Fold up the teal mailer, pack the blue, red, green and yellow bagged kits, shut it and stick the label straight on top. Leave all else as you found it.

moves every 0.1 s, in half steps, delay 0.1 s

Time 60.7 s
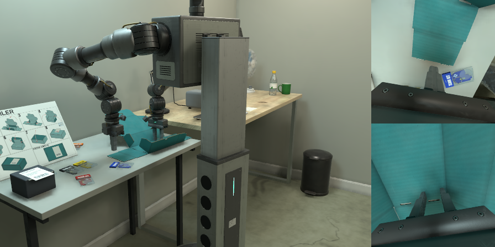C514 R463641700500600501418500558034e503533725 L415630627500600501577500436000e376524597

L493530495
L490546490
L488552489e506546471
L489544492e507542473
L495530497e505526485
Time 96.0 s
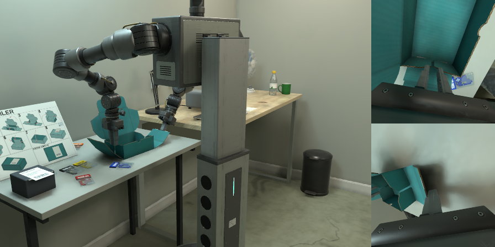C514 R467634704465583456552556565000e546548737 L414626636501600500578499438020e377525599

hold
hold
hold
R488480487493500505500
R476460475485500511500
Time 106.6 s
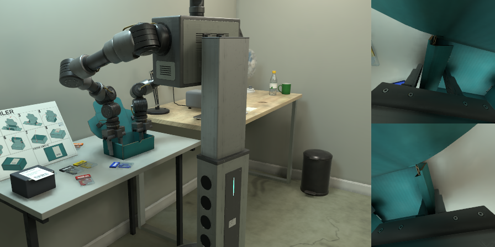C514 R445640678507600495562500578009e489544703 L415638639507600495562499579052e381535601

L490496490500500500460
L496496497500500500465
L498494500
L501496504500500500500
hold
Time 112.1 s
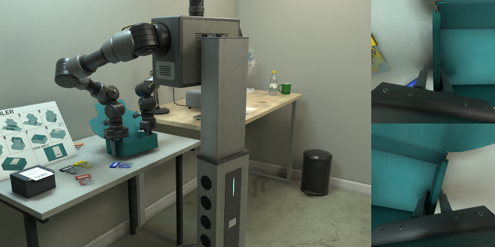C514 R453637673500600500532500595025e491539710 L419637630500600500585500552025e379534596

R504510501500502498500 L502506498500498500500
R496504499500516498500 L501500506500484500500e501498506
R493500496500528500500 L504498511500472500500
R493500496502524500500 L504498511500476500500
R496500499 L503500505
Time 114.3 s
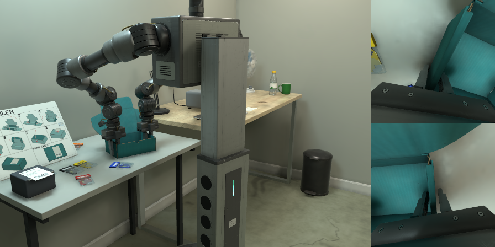C514 R452638673501600500573499568024e493544709 L414638637500600500573500568024e380535598

hold
hold
R502500500500500500476 L500500500500500500476
hold
hold
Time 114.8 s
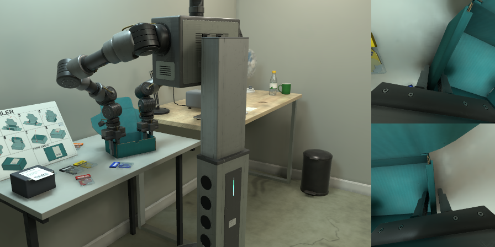C514 R452638672501600500573499568024e493544708 L414638637500600500573500568014e380535598

R500502500
hold
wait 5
L502500502
R502500502500496500500 L506500499500494500500
R501500504500490500500 L513500498500490500500
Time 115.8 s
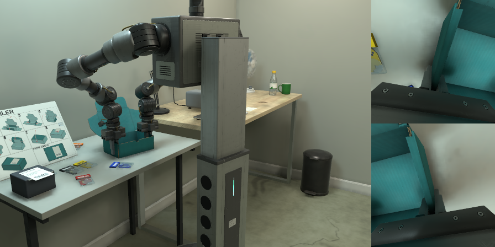C514 R452638673500600500574500568008e493544709 L414638636500600500573500568009e380535598

R500500508500486500500 L519500496500484500500
R502500511500482500500 L524500494500482498500
R500500510500484500500 L524500494500482498500
R500500508500486500500 L519500496500486498500
hold
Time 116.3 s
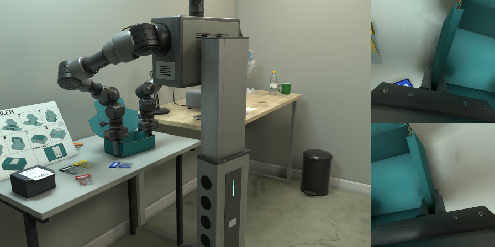C514 R452638675500600500566500575009e494543710 L418638635500600500566500576009e381537598

hold
L502500500
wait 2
R507500493 L509500496e500496502
R515500485 L517500487e502502500
R525500476 L527500479e505522485
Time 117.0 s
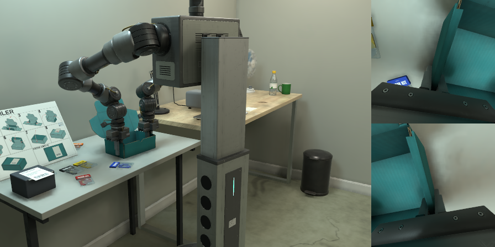C514 R453638675500600500564500577009e494542711 L420638634500600500563500577009e381537599

R530500471e504504501 L534500474e510548461
R530500473 L531500476e515558454
R520500480 L522500482e516552458
R511500488 L512500492e511530476
Le504512489
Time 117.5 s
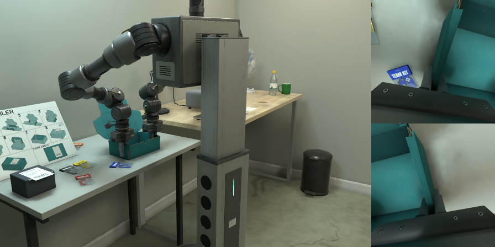C514 R459638670500600500564500577008e495544711 L426638629500600500563500577009e384546591

hold
R500500498
hold
R500500498500498500532 L502500500500498500532
R500498498 L502498500
hold
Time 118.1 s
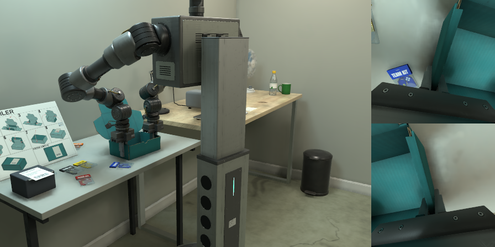C514 R460638670500600500564500577008e495544711 L427638629500600500564500577009e384548590

hold
hold
hold
hold
Le502506492
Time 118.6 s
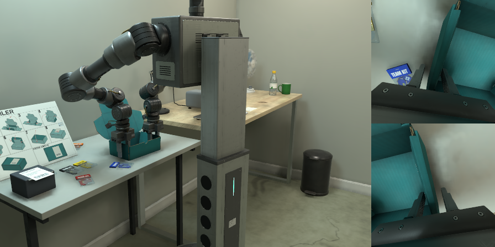C514 R460638669500600500563500578041e495544711 L427638629500600500563500578041e384548590

R500498502 L500498500
hold
R495480503498494498500 L493480505498508498500
R487450512495482495500 L484450511497522493500e476446520
R478422518491472492500 L474422519494532491500e462408537
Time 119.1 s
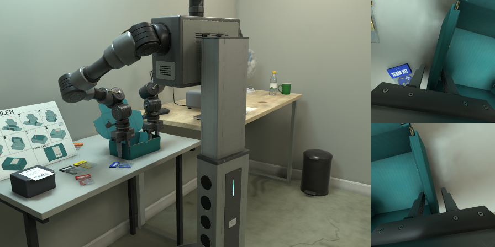C514 R460638669500600500563500578041e495543711 L427638629500600500563500578041e384548590

R478414520492466490500e472418519 L471414521494536491500e463390544
R487434526497468495500e478420518 L469432510497536495500e471408525
R505466538507468507500 L464464489505534507500e478446489
R515496536508476512500 L468496477508526512500e487486473
R512514521507488507500 L481514484e494506478
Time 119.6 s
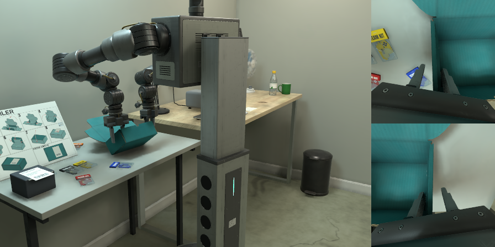C514 R455621675505600496542501591041e491527717 L420621632505600497582498558041e376527595

R511524515504496501500 L490524488e499514485
R509528516 L490526490e501516486
R509524516 L490522490500502500500e499508485
R511518515502498498506 L490516488500502500506e499508485
hold
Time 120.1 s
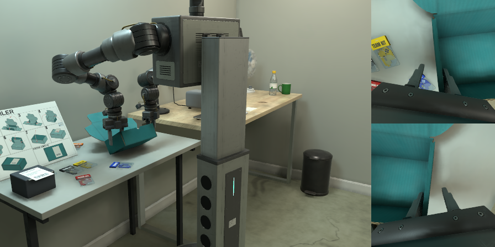C514 R456624676500600500535500594044e492529717 L418624631500600501586499551044e377530594

hold
hold
hold
hold
R510506510502500500500 L494504489500502502500
R511508508505500503500 L498506489503502505500
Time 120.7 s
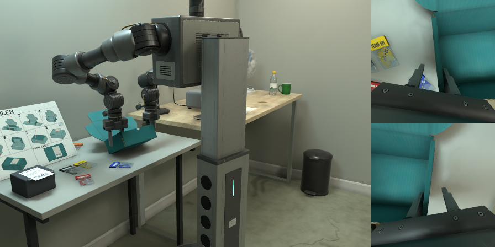C514 R456625676499600500535500594043e492529717 L418625631500600501586499551044e377530594

R514512503509498508500 L503510486508502510500
R515518497512498513500 L507516485511502515500
R516524493515500515500 L509524484513502517500
R516528493519500518500 L511528486515500519500
R516532493520498520500 L511530488516500522500
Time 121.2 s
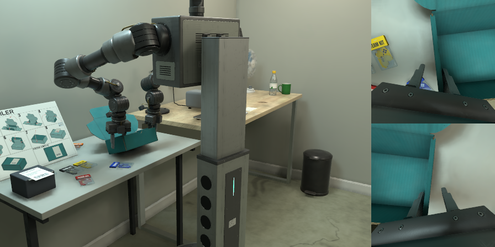C514 R457628674489599509535495593041e493532716 L420628630489599510586504551042e378534594

R513530494518498520500 L511528488518500522500
R513528496516500520500 L508526489516500520500
R511524498515500517500 L506522491515500517500
R511520498512500513500e513538486 L504518493511502515500
R506514501507500507500e518534493 L503512495506502509500
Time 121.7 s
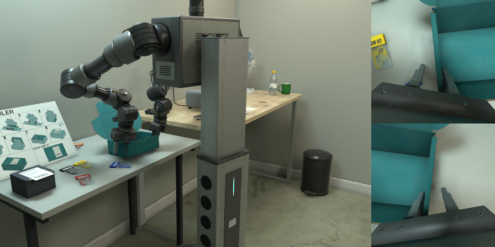C514 R460635673473594523536488593041e492540711 L422634628473594523585511552041e384545595

R505508503504500503500 L501506496503500505500
R504504503 L500502498
R500502498 L502500502
R495502495 L507500505
R492502490500500500510 L510500510
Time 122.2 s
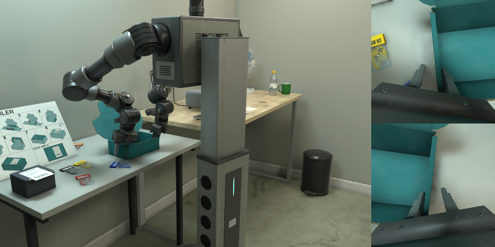C514 R460636672471592525536486592040e494544709 L423636628470592525584513552040e385548595

R492500488 L510500512
R495500493 L506500509
R499500496500500500493 Le502496511
hold
hold
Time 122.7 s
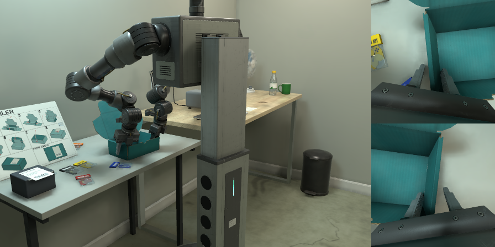C514 R458636671471592525536487592050e493545708 L424636630471592525584513552040e387548599

hold
hold
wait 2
R495486505493500493500 L495486503491500492500
R488470510487500483500 L488470508485500483500
R483460515482502478500 L485460513482500478500
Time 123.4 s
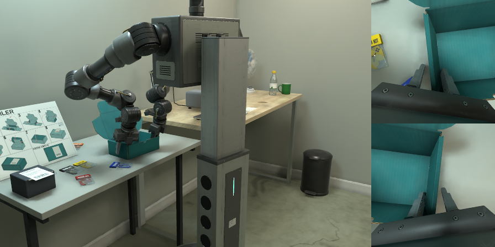C514 R458635670472593523536487592040e493544708 L424635630472593524585512552040e387547599

R485460513482502478500 L485460513482500478500
R487460514482500478500 L485460513482502478500
R487460512482500478500 L485460513482500478500
R487462512482500478500e485450511 L487460512482500478500
R485462511484500478500e480440508 L487462512482500480500
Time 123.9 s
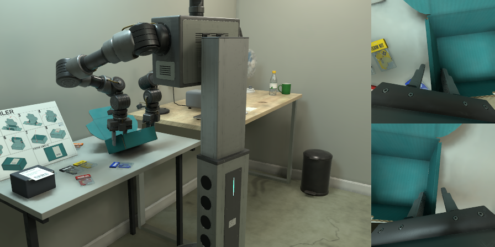C514 R454624674492599507535496594040e492534714 L420624634492599507586503551040e379534597

R490474508489500485500e485458503 L491474506489500485500
L495490503
hold
hold
hold
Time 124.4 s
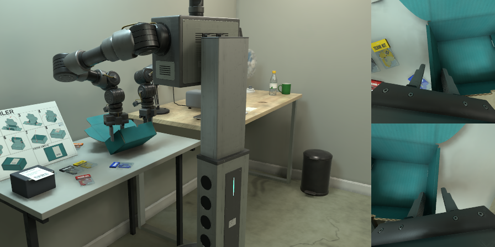C514 R453620675501600500535500594040e490526715 L419620635500600501586499550040e377528596

hold
hold
R509508494 L510510492
R519518485 L520520484
R531532476 L530534473
R536540473 L534540470e512532500
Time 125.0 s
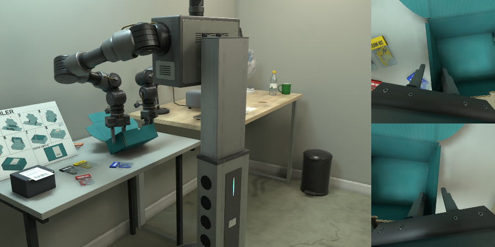C514 R454622674501600500535500594040e490528715 L421622633500600501586499550040e378530596

R536546473 L534546470
R529544475 L529542477
R520544484 L517526485
R510544492 L507510493
R504542499
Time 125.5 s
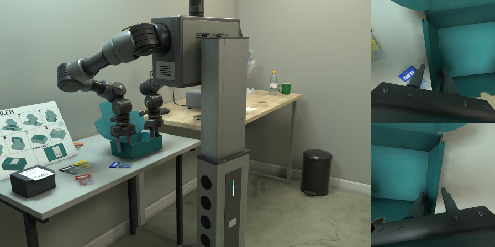C514 R462633668501600500535500594040e492537712 L428632627500600501586499550040e381538596

R500538500e502518490
R502532500
R500524500 L498496502
R502514502 L488478510
L476458520
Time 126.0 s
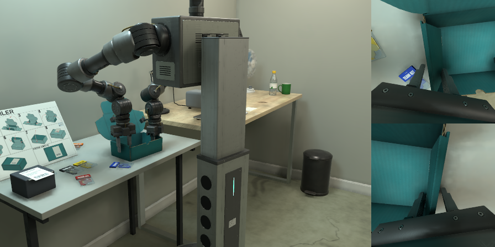C514 R462641667501600500535500594040e493542710 L428631627500600501586499550040e381538596

L471452525
L473458521
L481470515
L488478510
hold
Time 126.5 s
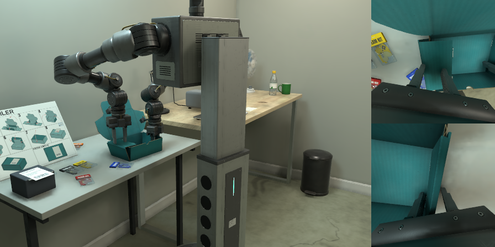C514 R462641667500600500535500594040e494542710 L422622632500600501586499550040e378530597

hold
hold
hold
R502508500 L502496482507508483540
R502512500 L503492464517512465540
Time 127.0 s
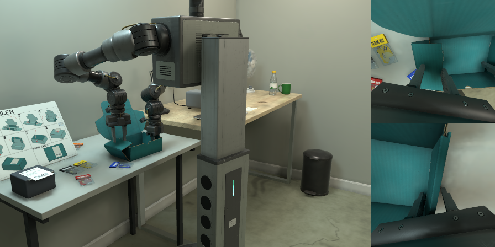C514 R462641667500600500535500594040e494542710 L422620632501600501587499550040e377529597

L494498458527510448540
L484506470529504445537e487496328
L486518489525500456500e501504390
R502512502 L498524508515500474500
L516518520505500493500
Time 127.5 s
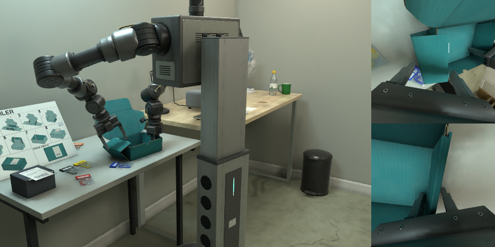C514 R462641667500600500535500594039e494542710 L420622625538590519581457541088e373529563

L526506525499500504500
L527500526496504511500
L526498525493508515500
L521498529492514519500
L516504530489518522500
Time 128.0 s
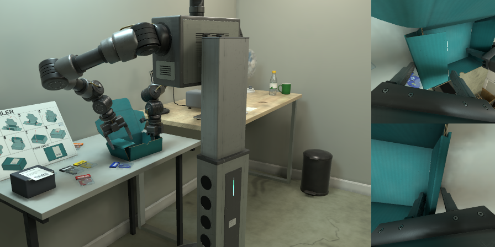C514 R462641667500600499535500594040e494542710 L426623631533593516585463539088e374533570

L499522526491528527500
L482540519490534529500
L473544511491534533500
L475532505492530539500
L475514501495538546500e529496589
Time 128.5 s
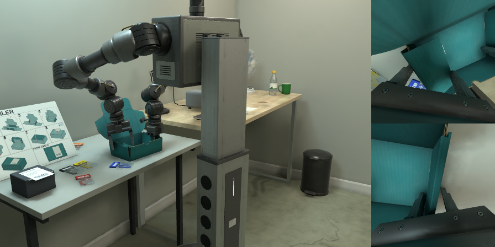C514 R462642667500600499535501594040e494542710 L425630635511599503598488518089e378535591

L470500498498546553500e537488599
L471488494500548561500e554478627
L477480493504542564500e581474655
L483476495507536556500e604478655
L490480498509532545500e616478643
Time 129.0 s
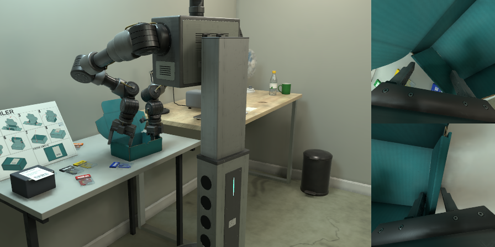C514 R462642667500600499535501594040e494542710 L419628634466594507592535483088e389532619

L497488505507540526500e595480598
L502494511502550511500e541484541
L503500507499546504500
L502502502498532502500
L500502500498516500500
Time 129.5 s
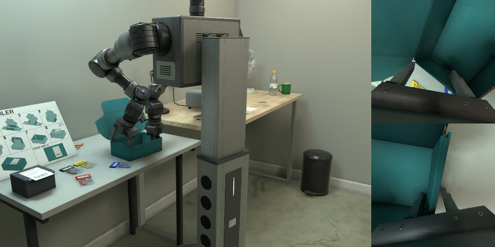C514 R462642667500600499535501594040e494542710 L419626636457586527574551456088e405528638

L498502500
hold
hold
L496510497
L496520499
L496524497
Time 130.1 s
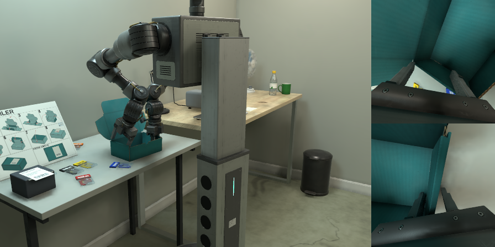C514 R462642667500600499535501594040e494542710 L420626637459586529572550453088e404528637

L498522498
L498520498
L498522498e487518481
Le484514478
hold
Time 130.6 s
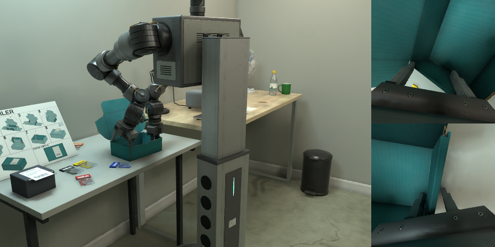C514 R462641667499600500535501594040e494543710 L420629637457585530571552453089e404531635

hold
hold
hold
hold
hold
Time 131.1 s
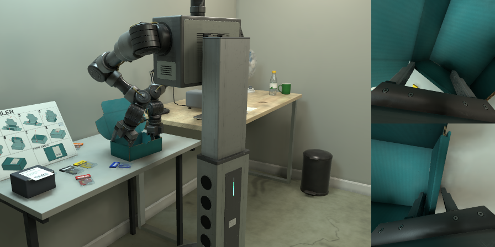C514 R462641667499600500535500594040e494543710 L419629637456584531570554454089e404533635

hold
hold
L504502499499492485500
L508490502502484478500
L511478496489480461500e400438421
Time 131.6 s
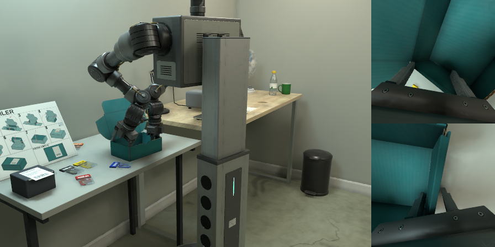C514 R462641667499600500535501594040e494543710 L420629637457585531572553455089e404532635

L516470491474484448500e370434372
L516464489463498442500e382444356
L514468482458516443500
L506480481465532458500
L499498484482544480500
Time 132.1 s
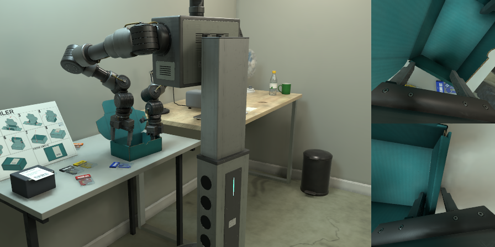C514 R462641667500600499535500594040e494542711 L422622634490599508587512453088e381519611

L496516487493536493500
L498526491
L499522496500504500500
hold
hold
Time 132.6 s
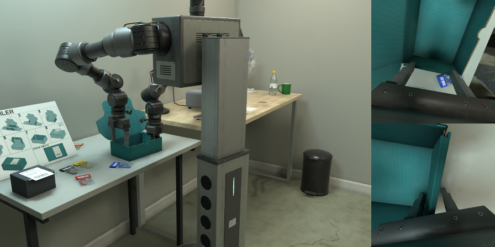C514 R462641667500600499535501594040e494542710 L422623632500600501575500434088e378518606

R502498502502500498540
R501484504502498498540
R496470509502494498540
R489460514502488500537
R480464518505474503500
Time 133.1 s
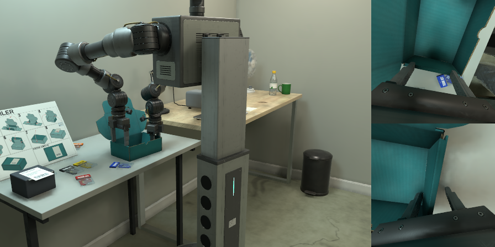C514 R462639668500600500533500594066e494541711 L422623632500600501575500434088e378518606

R470470518511456506500
R460474517524436513500e463456482
R455472513537422520500e452454466
R471474515550432526500e452468454
R489474516553448529500e457486440
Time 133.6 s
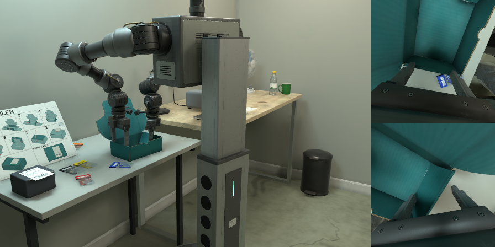C514 R455631672488598513492486599089e487531709 L422623632500600500575500434088e378518606

R500476512548460524500
R499482506540464512500
R494492499529462496500
R489502494520458482500
R489504494514466478500e493496493
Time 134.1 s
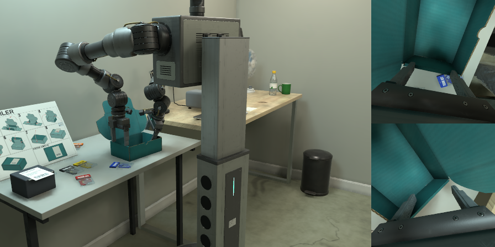C514 R453625674464585538461449577088e478529696 L422623632500600501575500434088e378518606

R492504498509476484500e504508503
R498504502504488491500e509512508
hold
hold
hold
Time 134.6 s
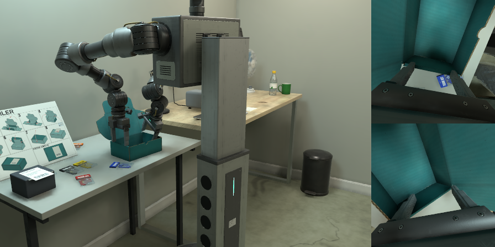C514 R451626672466586537443450565088e478530696 L422623632500600501575500434088e378518606

R501510504
R501518504
R501522504
R502522502
R502522502
